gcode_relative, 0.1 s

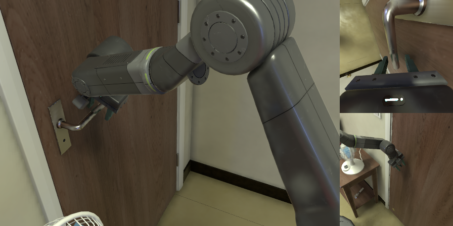R 358 -640 1002, 14 -46 -88, 64 -63 44, 48. Camera 434 118 1544, -27 -75 -60, -94 34 -1

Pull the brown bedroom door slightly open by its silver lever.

G91 G1 X0.4 Y0.5 Z0.1 A0.0 B0.0 C0.0 S7.7
